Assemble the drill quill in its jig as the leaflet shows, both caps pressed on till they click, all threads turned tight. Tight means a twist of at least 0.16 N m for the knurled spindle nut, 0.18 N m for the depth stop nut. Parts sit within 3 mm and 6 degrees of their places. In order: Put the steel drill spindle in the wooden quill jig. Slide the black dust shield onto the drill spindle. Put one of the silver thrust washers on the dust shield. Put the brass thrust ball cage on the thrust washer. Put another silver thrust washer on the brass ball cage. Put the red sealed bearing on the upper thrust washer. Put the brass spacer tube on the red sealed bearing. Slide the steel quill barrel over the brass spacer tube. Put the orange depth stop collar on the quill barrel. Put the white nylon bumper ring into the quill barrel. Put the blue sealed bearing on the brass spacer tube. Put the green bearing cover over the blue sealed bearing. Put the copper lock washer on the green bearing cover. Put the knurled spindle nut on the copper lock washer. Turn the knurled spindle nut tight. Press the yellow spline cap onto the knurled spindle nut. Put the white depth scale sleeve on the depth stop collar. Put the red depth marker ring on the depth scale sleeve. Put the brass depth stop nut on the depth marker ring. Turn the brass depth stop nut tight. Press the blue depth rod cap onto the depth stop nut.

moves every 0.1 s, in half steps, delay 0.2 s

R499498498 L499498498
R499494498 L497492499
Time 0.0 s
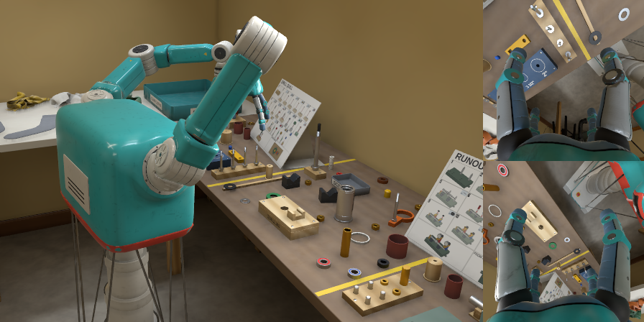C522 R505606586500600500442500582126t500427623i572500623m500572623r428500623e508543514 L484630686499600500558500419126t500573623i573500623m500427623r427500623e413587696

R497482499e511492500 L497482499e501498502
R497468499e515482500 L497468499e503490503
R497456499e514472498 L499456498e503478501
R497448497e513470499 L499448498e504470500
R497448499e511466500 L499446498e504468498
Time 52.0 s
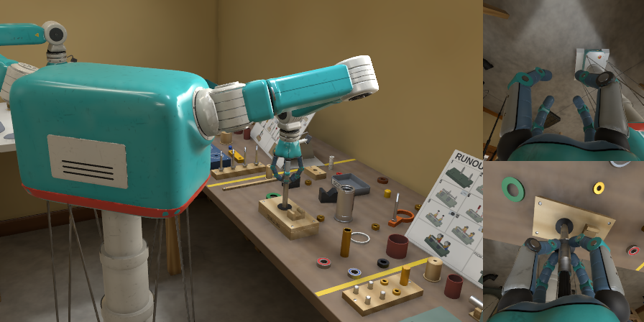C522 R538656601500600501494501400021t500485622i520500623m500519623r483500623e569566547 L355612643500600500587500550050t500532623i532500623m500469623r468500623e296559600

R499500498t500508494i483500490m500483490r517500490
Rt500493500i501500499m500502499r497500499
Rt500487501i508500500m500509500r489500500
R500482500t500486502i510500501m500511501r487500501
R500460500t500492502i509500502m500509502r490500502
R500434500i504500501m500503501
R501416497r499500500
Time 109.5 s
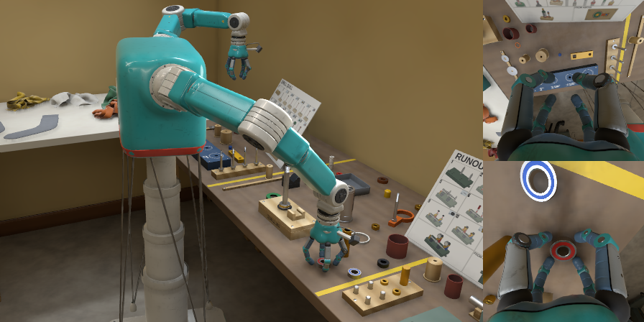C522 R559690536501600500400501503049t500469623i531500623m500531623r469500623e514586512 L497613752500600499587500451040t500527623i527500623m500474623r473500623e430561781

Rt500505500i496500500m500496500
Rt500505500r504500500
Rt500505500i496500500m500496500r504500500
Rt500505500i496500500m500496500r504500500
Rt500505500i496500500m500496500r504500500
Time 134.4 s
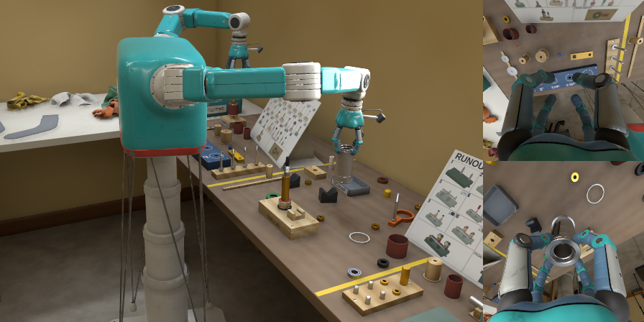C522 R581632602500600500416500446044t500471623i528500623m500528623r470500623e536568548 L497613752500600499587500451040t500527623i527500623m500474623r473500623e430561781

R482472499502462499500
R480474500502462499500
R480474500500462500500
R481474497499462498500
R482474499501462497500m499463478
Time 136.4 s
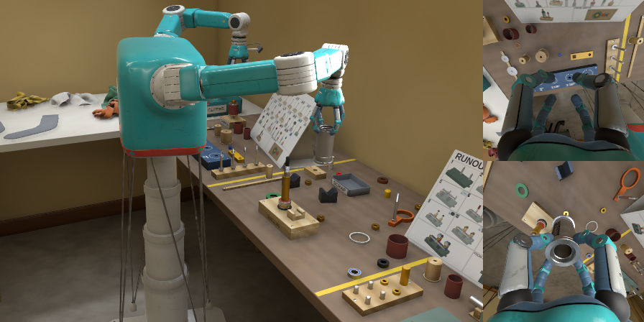C522 R565616601500600500543500410044t500471623i528500623m500528623r470500623e531562538 L497613752500600499587500451040t500527623i526500623m500474623r473500623e430560781

R479476498500462500500m498463478
R479476498500462500500m498463478
R478478499500462500500m498463478
R479480498500464500500m498463478e494492492
R487484499500478500500m498463478e496492495
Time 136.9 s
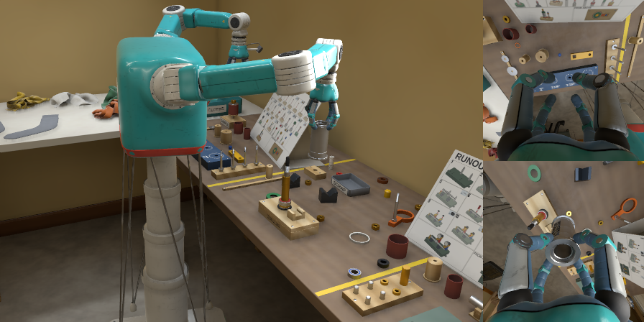C522 R560612601500600500572500431044t500471623i528500623m500528623r470500623e530561536 L497613752500600499587500451040t500527623i527500623m500474623r473500623e430560781

R494486501m498463478e497494499
Rm498463478e497494499
Rm498463478
Rm498463478
Ri465500479m498463478
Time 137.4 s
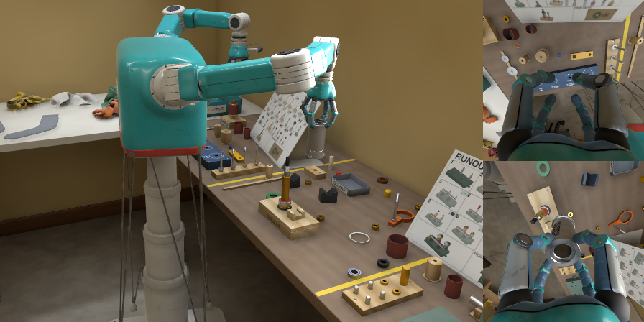C522 R558611601500600500581500441044t500471623i528500623m500528623r470500623e529560535 L497613752500600499587500451040t500527623i527500623m500474623r473500623e430561781

Rm498463478
R496490500m498463478
Rm498463478
Rm498463478
Rm498463478
Rm498463478
Rm498463478
R492486501502490499500m498463478
R485482500502474499500m498463478
R478480499500464500500m498463478
R475480498499462498500m498463478
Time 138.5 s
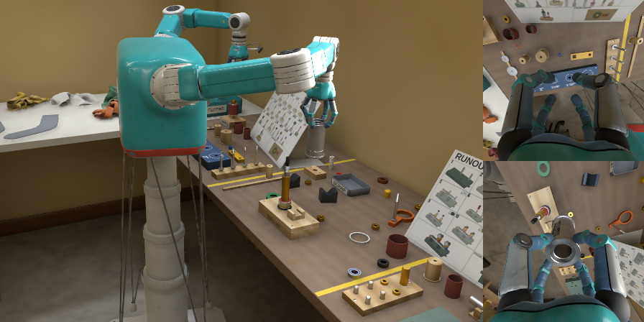C522 R558611601500600500582501443044t500471623i528500623m500528623r470500623e529560535 L497613752500600499587500451040t500527623i527500623m500474623r473500623e430561781

R476480500499462498500m497463478
R478482499500462500500m497463478
R478482499500462500500m497463478
R477484497500462500500m497463478
R475484498500462500500m497463478
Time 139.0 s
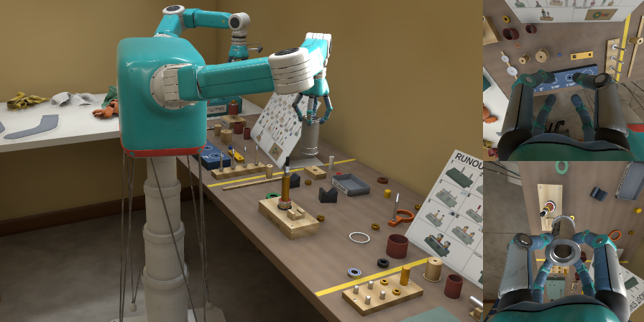C522 R552609601500600500597500475044t500471623i528500623m500528623r470500623e528559533 L497613752500600499587500451040t500527623i527500623m500474623r473500623e430561781

R475488498500462500500m497463478
R476488500500462500500m497463478e496494495
R476490500500460500500m497463478e496494495
R476490500502460499500m497463478e495498493
R475490498500462500500m497463478e497502493
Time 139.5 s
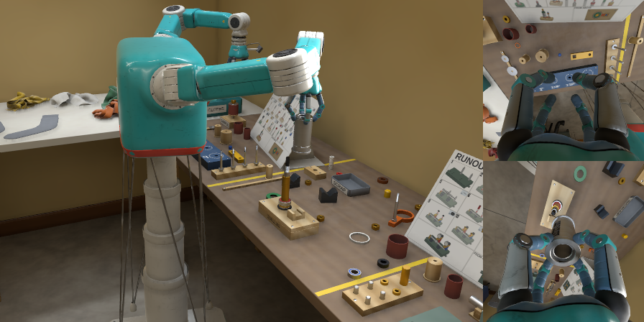C522 R547608600500600500599500510044t500471623i528500623m500528623r470500623e527559532 L497613752500600499587500451040t500527623i527500623m500474623r473500623e430561781

R475490498500462500500m497463478e498502495
R476492500500462500500m497463478e498500495
R476492500500464500500m497463478e497496497
R478492499500464500500m497463478e497496497
R482494499500468500500m497463478
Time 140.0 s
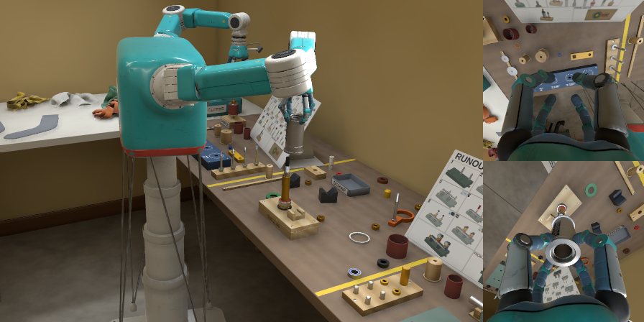C522 R541608600500600500589500545044t500471623i528500623m500528623r470500623e526560530 L497613752500600499587500451040t500527623i527500623m500474623r473500623e430560781

R487496499502474499500m497463478
R491498500500482500500m497463478
R496496500499488498500m497463478
Rm497463478
Rm497463478
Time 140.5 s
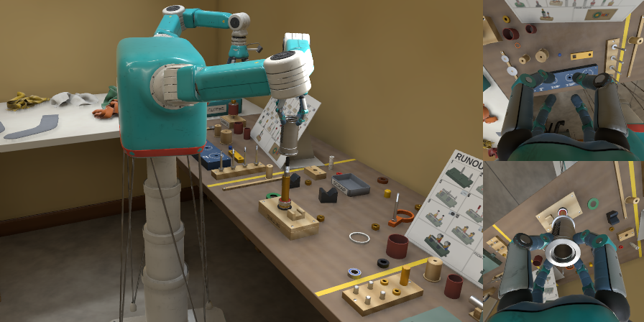C522 R537609600499600501574500567044t500471623i528500623m500528623r470500623e525560529 L497613752500600499587500451040t500527623i527500623m500474623r473500623e430561781

R496490500m497463478
R496490500500500500500m497463478
Rm497463478
Rm497463478
Rm497463478
Rm497463478
Rm497463478
R498500501m497463478
R500516500m497463478
R500534500m497463478
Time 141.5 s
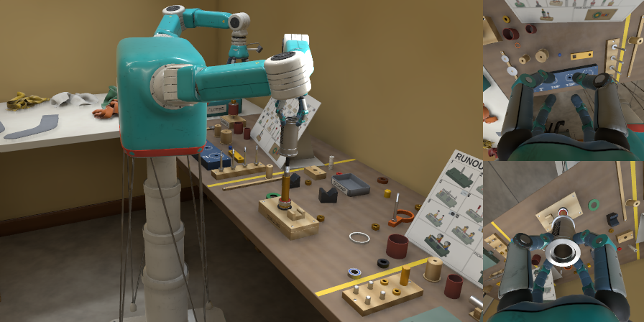C522 R537610600500600500572500569044t500471623i528500623m500528623r470500623e526561529 L497613752500600499587500451040t500527623i527500623m500474623r473500623e430561781

R500546500m497463478
R498552501m497463478
R496552500m497463478
R496546500m497463478
R496538502m497463478e504518505
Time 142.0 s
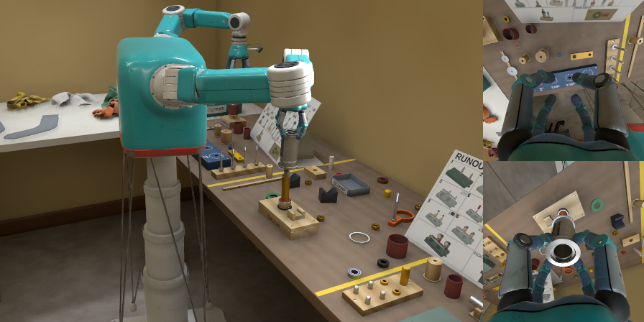C522 R538622600500600500572500569044t500471623i528500623m500528623r470500623e527567529 L497613752500600499587500451040t500527623i527500623m500474623r473500623e430561781

R496528502m497463478e503514503
R497520499m497463478e502510504
R497516499m496463478e502510504
R497520499m496463478e502514505
R496524502m496463478e503518501
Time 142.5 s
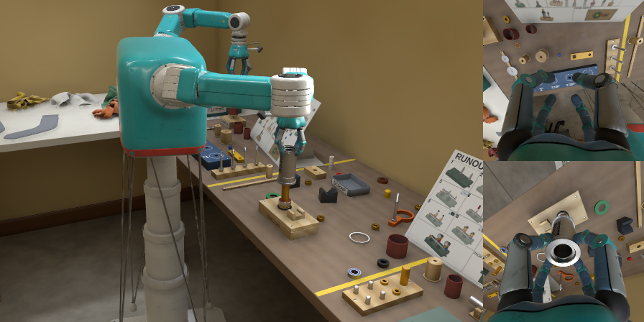C522 R538634600500600500572500569044t500471623i528500623m500528623r470500623e528573529 L497613752500600499587500451040t500527623i527500623m500474623r473500623e430560781

R498532501m496463478e503520507
R497534499m496463478e504520505
R497532499m496463478r537500478e501520502
R496524502m496463478e502512505
R496522502m496463478
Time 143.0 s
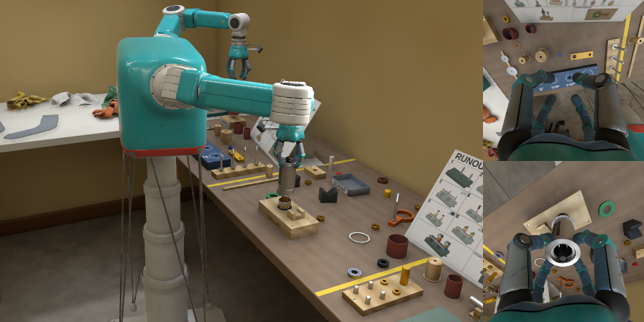C522 R538644600500600500572500569044t500471623i528500623m500528623r470500623e529578530 L497613752500600499587500451040t500527623i527500623m500474623r473500623e430561781

R497518499m496463478
R497516499m496463478
R498512501m496463478
R498508501m496463478
R498504501m496463478
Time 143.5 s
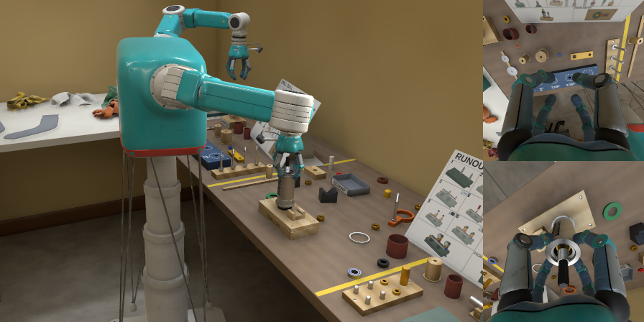C522 R538653600500600500572500569044t500471623i528500623m500528623r470500623e529583531 L497613752500600499587500451040t500527623i527500623m500474623r473500623e430561781

R498502501m496463478
R497504499m496463478
R499504498m496463478
Rm496463478r537500479
Rm496463478
